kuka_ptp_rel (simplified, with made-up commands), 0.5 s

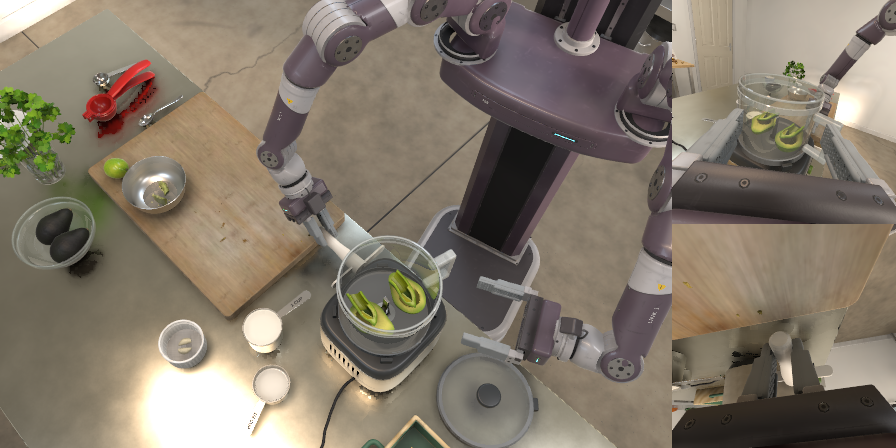R joints 29 61 23 74 -127 -47 30, 476 -269 62, 15 58 -80, -97 25 0, 21. L joints 14 49 47 48 -95 -89 -144, 553 79 262, 19 -98 -7, -98 -19 -1, 94. Torso joints 908. Base. Camera 973 70 1189, -41 -26 -87, -52 85 -1

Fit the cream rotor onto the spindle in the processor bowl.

R: PTP_REL {A1 5.78, A2 -0.22, A3 -5.28, A4 0.03, A5 3.00, A6 -21.20, A7 18.09}
R: GRIP(0.0)
L: PTP_REL {A1 0.06, A2 0.22, A3 -0.14, A4 -0.17, A5 -0.03, A6 -0.06, A7 0.12}
